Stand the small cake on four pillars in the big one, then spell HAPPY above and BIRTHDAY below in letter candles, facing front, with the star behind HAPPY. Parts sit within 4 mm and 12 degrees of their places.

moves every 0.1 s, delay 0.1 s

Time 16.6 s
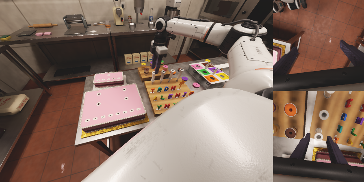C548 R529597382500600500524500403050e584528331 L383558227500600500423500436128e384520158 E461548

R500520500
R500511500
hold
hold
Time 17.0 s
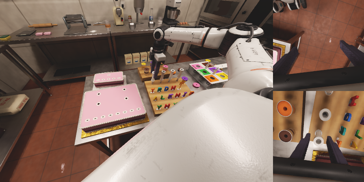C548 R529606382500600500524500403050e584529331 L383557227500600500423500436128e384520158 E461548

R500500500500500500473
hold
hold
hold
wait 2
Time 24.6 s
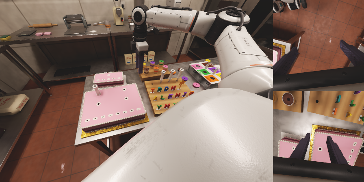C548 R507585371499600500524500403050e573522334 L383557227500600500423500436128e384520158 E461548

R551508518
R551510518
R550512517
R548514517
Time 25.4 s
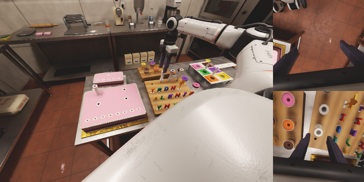C548 R545596384500600500524500403050e592530325 L383557227500600500423500436128e384520158 E461548

hold
hold
hold
hold
R500509500e499497500
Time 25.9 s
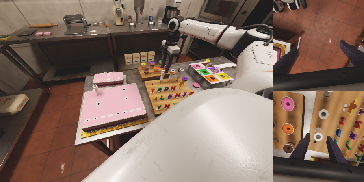C548 R546596384500600500524500403050e593530325 L383557227500600500423500436128e384520158 E461548

R500518500
R499521501500499500500
R499520500
R500512500
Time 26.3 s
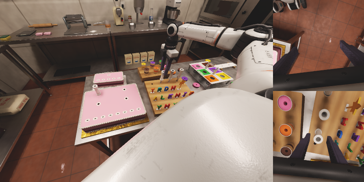C548 R546602384500600500525500403050e592530326 L383557227500600500423500436128e384520158 E461548

hold
hold
R500499500500500500473
hold
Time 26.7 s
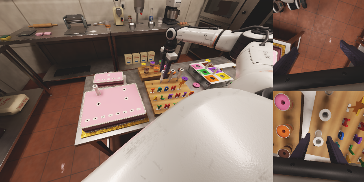C548 R546605384500600500525500403050e592530326 L383557227500600500423500436128e384520158 E461548

hold
hold
hold
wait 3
R500491500
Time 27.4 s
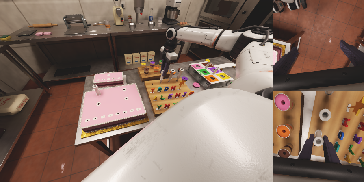C548 R546605384500600500525500403027e592530326 L383557227500600500423500436128e384520158 E461548

R499481500
R499475500
R497473498
R489469494
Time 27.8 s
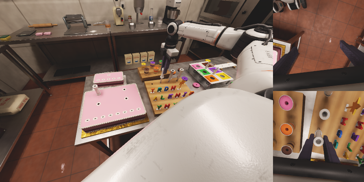C548 R546597384500600500525500403027e592529325 L383557227500600500423500436128e384520158 E461548

R481466490
R471468485
R464473480
R459480477e484487508
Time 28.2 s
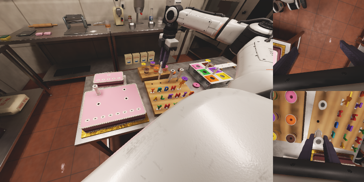C548 R536583379500600500525500403027e588525328 L383557227500600500423500436128e384520158 E461548

R457486476
R456491476
R455495475
R455498475
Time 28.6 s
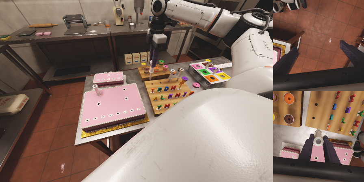C548 R519577370501600500525500403027e582522331 L383557227500600500423500436128e384520158 E461548

R455499475
R455500476e471490508
R454501476e468489507
R455500475
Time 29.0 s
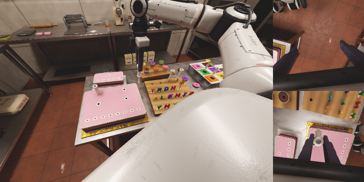C548 R499577359501600500525500403027e569518335 L383557227499600500423500436128e384520158 E461548

R455501475
R455500476
R455501476e460493501
R454501475e459493498
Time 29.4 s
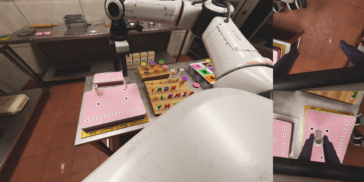C548 R477577346501600500525500403027e548514337 L383557227499600500423500436128e384519158 E461548

R455502475e458496496
R455503476e458498494
R455504476e459500492
R457505476e459500489
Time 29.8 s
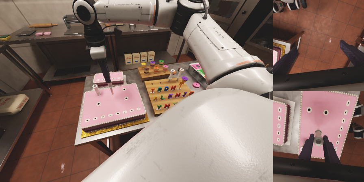C548 R459578337501600500525500403027e534513335 L383557227500600500423500436128e384520158 E461548

R460506478
R469505483
R479504489
R490502495
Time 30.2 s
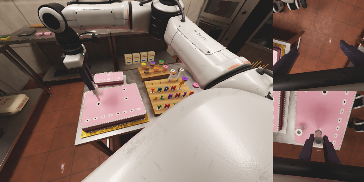C548 R442580327501600500525500403027e517514330 L383557227500600500423500436128e384520158 E461548

hold
hold
hold
R502506501
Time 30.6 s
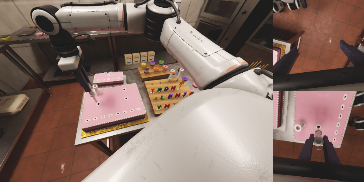C548 R439581326500600500525500403027e514514329 L383557227500600500423500436128e384520158 E461548

R504513501
R503517501
R501517501
R500518500
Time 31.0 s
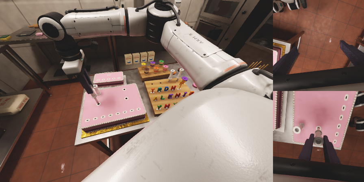C548 R440586326500600500525500403027e515517330 L383557227500600500423500436128e384520158 E461548

R501521500e500508502
R500525500e500507501
R500526500e499509501
R500524500e500513502
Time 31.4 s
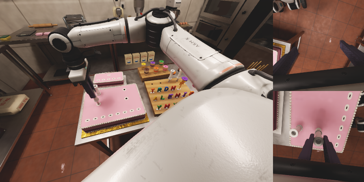C548 R441595326500600500525500403027e515520331 L383557227500600500423500436128e384520158 E461548

R500518500e498510501
R500510500
hold
hold
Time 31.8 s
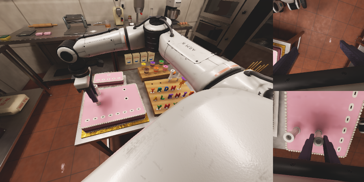C548 R441603326500600500525500403027e515524331 L383557227500600500423500436128e384520158 E461548

R500500500500500500523
hold
hold
hold
hold
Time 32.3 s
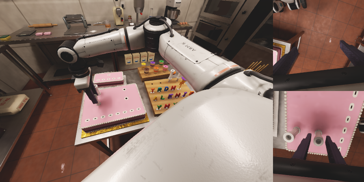C548 R441603326500600500525500403050e514524331 L383557227500600500423500436128e384520158 E461548

hold
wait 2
R501489500
R504478501
R511467504
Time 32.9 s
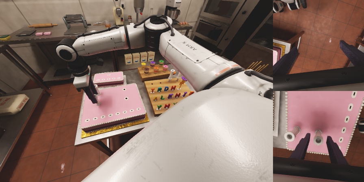C548 R441598326500600500525500403050e516522332 L383557227500600500423500436128e384520158 E461548

R521463507
R533468513e532481508
R542479518
R546488521
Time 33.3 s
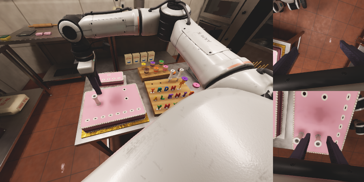C548 R452586331500600500525500403050e525516334 L383557227500600500423500436128e384520158 E461548

R547493523
R548496524
R547498524e546501501
R547500524
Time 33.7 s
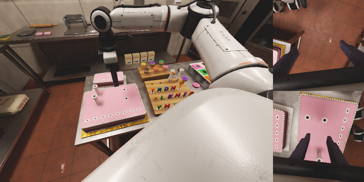C548 R476583342499600500525500403050e551516337 L383557227500600500423500436128e384520158 E461548

R547501524
R547501525
R547501525
R547502525e537505490
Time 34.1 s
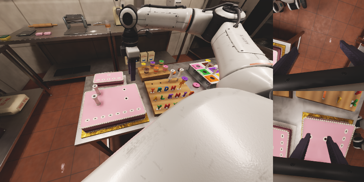C548 R497583353500600500525500403050e570520335 L383557227500600500423500436128e384520158 E461548

R546503525
R546503525
R547504525
R547505525
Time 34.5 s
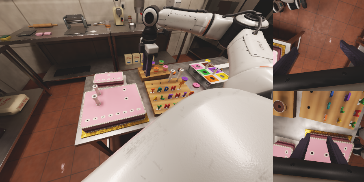C548 R515585363500600500525500403050e581523331 L383558227500600500423500436128e384520158 E461548

R547506524
R547507524
R546508524
R546510524
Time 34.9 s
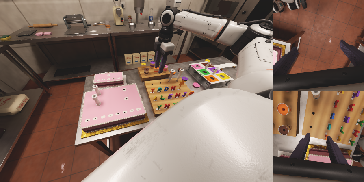C548 R538588375500600499525499403050e593528325 L383557227500600500423500436128e384520158 E461548

R546512523
R544513521
R541514520
R532512515
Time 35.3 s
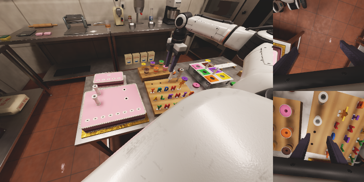C548 R558594385500600499525499403050e598531322 L383557227500600500423500436128e384520158 E461548

R522509510
R511504505
hold
hold
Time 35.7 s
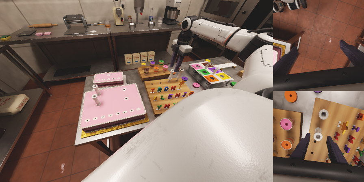C548 R564596387500600499525499403050e598532321 L383557227500600500423500436128e384520158 E461548

R499500500
hold
R500500500500501500500
R500505500
R500515500
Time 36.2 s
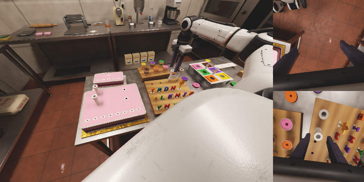C548 R564596387500600500525500403050e598532321 L383557227500600500423500436128e384520158 E461548

R500521500
R499521501
R499516500
R500508500
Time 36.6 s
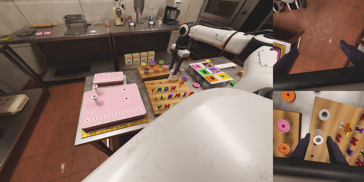C548 R563605387500600500524499403050e598533321 L383557227500600500423500436128e384520158 E461548

hold
hold
R500499500500500500473
hold
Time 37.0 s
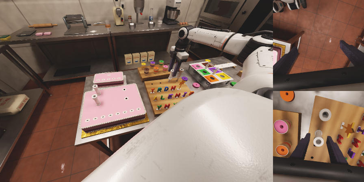C548 R563606387500600500524500403050e598533321 L383557227500600500423500436128e384520158 E461548

hold
hold
hold
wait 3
R500490500
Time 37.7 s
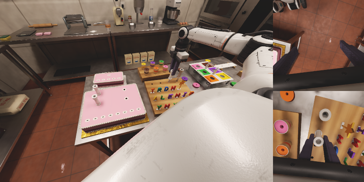C548 R564606387500600500524500403027e598533321 L383557227500600500423500436128e384520158 E461548

R500480500
R498474499
R495471498
R486466496
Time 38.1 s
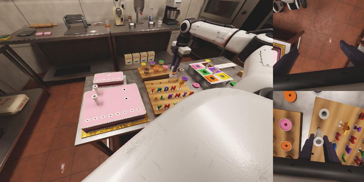C548 R563595387500600500524500403027e598532321 L383557227500600500423500436128e384520158 E461548

R476464492
R465468487
R458474484
R453481483
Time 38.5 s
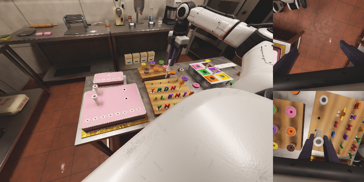C548 R548581382500600500524500403027e594529324 L383557227500600500423500436128e384520158 E461548

R451487483e481490512
R449493482e479489512
R449496482
R450499481
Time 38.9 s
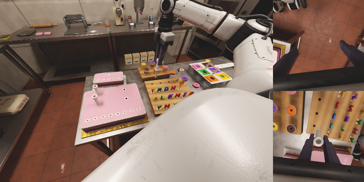C548 R526577374501600500524500403027e584525330 L383557227500600500423500436128e384520158 E461548

R449500481
R449501482
R449502482
R449503482e466492509
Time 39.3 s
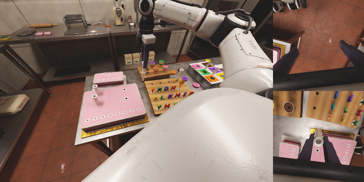C548 R504577366501600500524500403027e571523335 L383557227499600500423500436128e384520158 E461548

R450504482
R452505483
R455507484
R464507488
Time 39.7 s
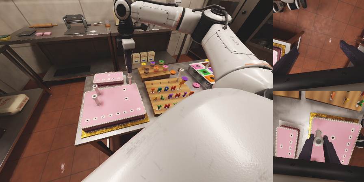C548 R485579359501600500524499403027e558521338 L383557227499600500423500436128e384520158 E461548

R476505492
R488502496
R497501499
hold
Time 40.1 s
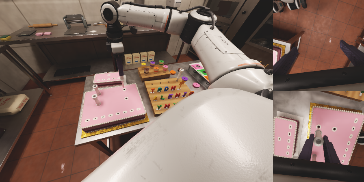C548 R476581356500600500524500403027e548521339 L383557227500600500423500436128e384520158 E461548

R501500500
R501501500
R502506500
R504513501
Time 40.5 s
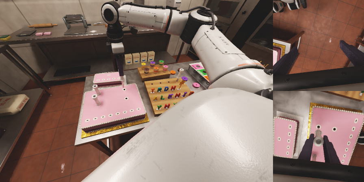C548 R476582356500600500524500403027e548521339 L383557227500600500423500436128e384520158 E461548

R503516501e505502500
R501517500e503502500
R500518500e501508501
R500521500e502510501
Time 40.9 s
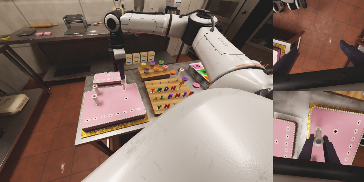C548 R477590356500600500524500403027e550524339 L383557227500600500423500436128e384520158 E461548

R500525500
R500527500
R500523500
R501518500
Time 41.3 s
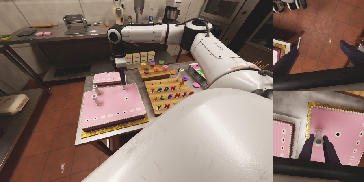C548 R477600356500600500524499403027e550528339 L383557227500600500423500436128e384520158 E461548

R500510500
R500503500
hold
hold
R500500500500500500523
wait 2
